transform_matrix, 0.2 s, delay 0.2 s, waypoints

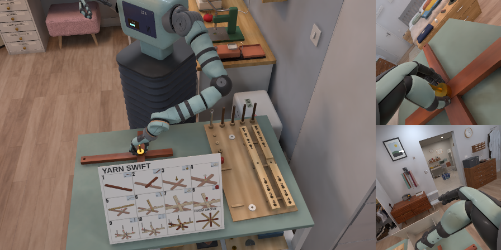R 342 72 596, -2 91 -41, 100 4 4, 81, tips 13 -10 103, 18 89 104, 3 90 105. L 438 274 33, 0 1 -100, -72 69 1, 23, tips 12 -21 104, 20 -56 105, 5 -57 105. Base. Camera 1091 1012 1185, -56 -41 -72, -59 81 -1
right matrix: -0.055 0.998 -0.015 0.342 0.414 0.037 0.910 0.072 0.909 0.044 -0.415 0.596; gripper: 0.081; thumb: 0.013 -0.010 0.103; index: 0.018 0.089 0.104; middle: 0.003 0.090 0.105
left matrix: -0.693 -0.721 0.000 0.438 -0.721 0.693 0.012 0.274 -0.008 0.008 -1.000 0.033; gripper: 0.023; thumb: 0.012 -0.021 0.104; index: 0.020 -0.056 0.105; middle: 0.005 -0.057 0.105
base: 0.000 0.000 0.000

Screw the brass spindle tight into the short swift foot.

right matrix: -0.056 0.998 -0.014 0.342 0.413 0.036 0.910 0.071 0.909 0.045 -0.414 0.596
left matrix: -0.880 -0.475 -0.002 0.438 -0.475 0.880 0.007 0.274 -0.001 0.007 -1.000 0.032; gripper: 0.009; thumb: 0.014 -0.037 0.100; index: 0.019 -0.048 0.103; middle: 0.005 -0.053 0.104
